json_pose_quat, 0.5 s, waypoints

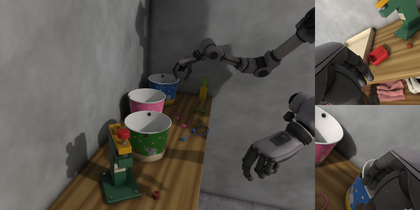R 566 -509 191, 13 -4 -99, 92 -37 13, 31, tips 15 24 124, 23 70 125, 5 70 125, -11 40 66, -27 38 59. L 598 317 193, 16 1 -99, -99 -3 -16, 26, tips 15 -27 124, 22 -68 125, 5 -67 125, -11 -40 66, -27 -38 59. Base. Camera 978 793 627, -19 -89 -41, -98 19 4
{"right": {"position": [0.566, -0.509, 0.191], "rotation": [0.051, 0.828, 0.557, 0.043], "gripper": 0.031, "thumb": [0.015, 0.024, 0.124], "index": [0.023, 0.070, 0.125], "middle": [0.005, 0.070, 0.125], "ring": [-0.011, 0.040, 0.066], "little": [-0.027, 0.038, 0.059]}, "left": {"position": [0.598, 0.317, 0.193], "rotation": [0.057, -0.714, 0.696, -0.055], "gripper": 0.026, "thumb": [0.015, -0.027, 0.124], "index": [0.022, -0.068, 0.125], "middle": [0.005, -0.067, 0.125], "ring": [-0.011, -0.040, 0.066], "little": [-0.027, -0.038, 0.059]}, "base": [0.000, 0.000, 0.000]}

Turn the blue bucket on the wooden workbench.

{"right": {"position": [0.563, -0.584, 0.179], "rotation": [0.070, 0.870, 0.487, 0.038], "index": [0.022, 0.070, 0.125], "little": [-0.027, 0.037, 0.060]}, "left": {"position": [0.598, 0.318, 0.193], "rotation": [0.058, -0.714, 0.695, -0.055], "index": [0.022, -0.069, 0.125], "ring": [-0.012, -0.040, 0.065]}}
